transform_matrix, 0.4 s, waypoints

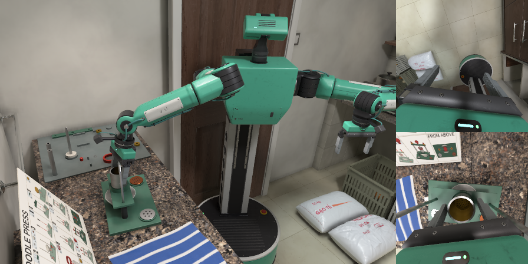R 531 -598 139, 14 -21 -97, -85 -53 0, 74. L 448 318 188, 0 0 -100, 0 -100 0, 110. Base. Camera 1448 -392 814, -88 7 -47, 7 100 3
right matrix: 0.514 -0.847 0.138 0.531 -0.819 -0.532 -0.213 -0.598 0.254 -0.004 -0.967 0.139; gripper: 0.074
left matrix: 1.000 0.001 -0.002 0.448 0.001 -1.000 -0.001 0.318 -0.002 0.001 -1.000 0.188; gripper: 0.110
base: 0.000 0.000 0.000

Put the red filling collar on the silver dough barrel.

right matrix: 0.516 -0.845 0.141 0.531 -0.818 -0.535 -0.212 -0.598 0.255 -0.006 -0.967 0.148; gripper: 0.083
left matrix: 1.000 0.001 -0.002 0.448 0.001 -1.000 0.000 0.318 -0.002 0.000 -1.000 0.188
base: 0.000 0.000 0.001
